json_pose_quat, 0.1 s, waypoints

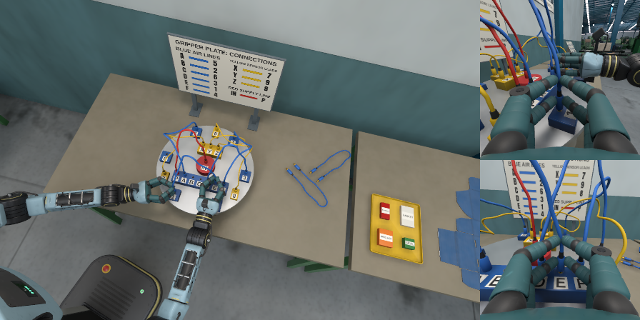R 678 -278 949, 96 26 3, 26 -96 5, 0, tips 18 -7 130, 19 10 130, -19 13 129, -19 -10 129. L 569 -149 937, 60 -80 1, -80 -60 -3, 1, tips 18 7 132, 19 -11 132, -19 -12 130, -19 10 131. Base. Camera 374 -476 1939, 39 14 -91, 48 -88 7
{"right": {"position": [0.678, -0.278, 0.949], "rotation": [0.077, -0.689, -0.110, -0.712], "gripper": 0.000, "thumb": [0.018, -0.007, 0.130], "index": [0.019, 0.010, 0.130], "middle": [-0.019, 0.013, 0.129], "ring": [-0.019, -0.010, 0.129]}, "left": {"position": [0.569, -0.149, 0.937], "rotation": [0.306, 0.623, -0.323, 0.643], "gripper": 0.001, "thumb": [0.018, 0.007, 0.132], "index": [0.019, -0.011, 0.132], "middle": [-0.019, -0.012, 0.130], "ring": [-0.019, 0.010, 0.131]}, "base": [0.000, 0.000, 0.000]}

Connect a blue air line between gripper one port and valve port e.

{"right": {"position": [0.679, -0.279, 0.941], "rotation": [0.079, -0.693, -0.108, -0.709], "thumb": [0.018, 0.014, 0.117], "index": [0.019, -0.020, 0.110], "middle": [-0.019, -0.015, 0.112], "ring": [-0.019, 0.017, 0.111]}, "left": {"position": [0.570, -0.149, 0.929], "rotation": [0.302, 0.626, -0.329, 0.640], "gripper": 0.000, "thumb": [0.018, -0.018, 0.117], "index": [0.019, 0.024, 0.109], "middle": [-0.019, 0.021, 0.110], "ring": [-0.019, -0.023, 0.110]}}
